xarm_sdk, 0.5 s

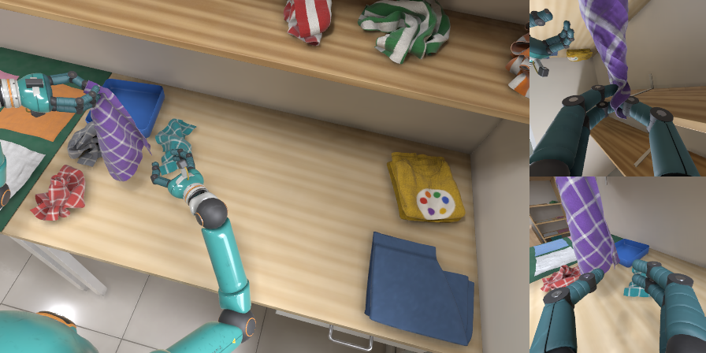R 604 -85 1009, 59 77 -24, 79 -62 -3, 39, tips 0 -28 146, 12 28 146, -12 28 146. L 628 70 1198, 61 -72 -32, 79 56 25, 0, tips 0 3 142, 12 -7 145, -12 -1 143. Base. Camera 112 -435 1842, 53 9 -84, 25 -97 6
right.set_servo_cartesian([603.8, -84.7, 1009.3, -172.6, -75.8, 44.6])
right.set_gripper_position(265)
right.move_thumb(0.0, -28.3, 145.6)
right.move_index(11.5, 28.2, 146.4)
right.move_middle(-11.5, 28.1, 146.5)
left.set_servo_cartesian([628.3, 70.2, 1198.1, 142.4, 66.2, 90.0])
left.set_gripper_position(0)
left.move_thumb(0.0, 2.6, 141.5)
left.move_index(11.5, -6.7, 145.3)
left.move_middle(-11.5, -1.0, 143.1)
base.move(0.0, 0.0, 0.0)

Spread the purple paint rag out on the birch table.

right.set_servo_cartesian([600.4, -61.4, 986.5, -177.7, -81.7, 43.9])
right.set_gripper_position(256)
right.move_thumb(0.0, -27.9, 145.4)
right.move_index(11.5, 26.6, 146.4)
right.move_middle(-11.5, 26.9, 146.5)
left.set_servo_cartesian([630.1, 70.4, 1201.5, 142.2, 66.6, 96.8])
left.move_thumb(0.0, -17.1, 128.6)
left.move_index(11.5, 13.4, 134.3)
left.move_middle(-11.5, 13.0, 134.9)
base.move(0.1, 0.0, 0.0)
